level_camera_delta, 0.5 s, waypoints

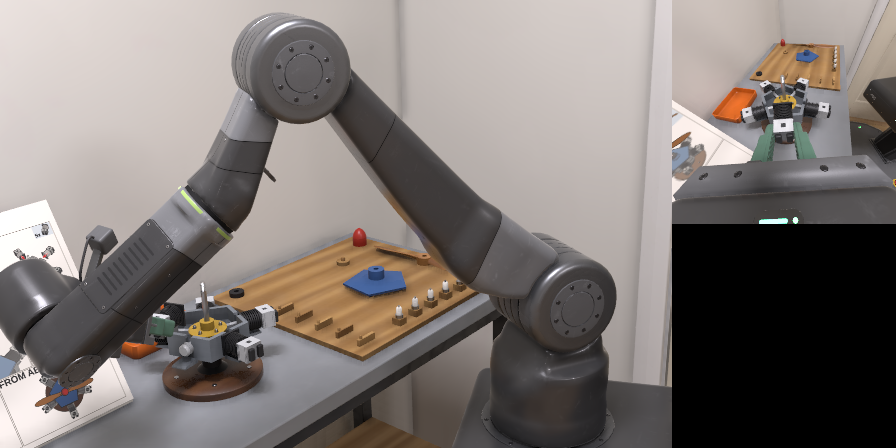R -260 473 991, 35 52 78, 91 0 -41, 25. Base. Camera 1424, -2 33 94, 100 6 0

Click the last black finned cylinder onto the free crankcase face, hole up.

R498555495502502499475 B500500500
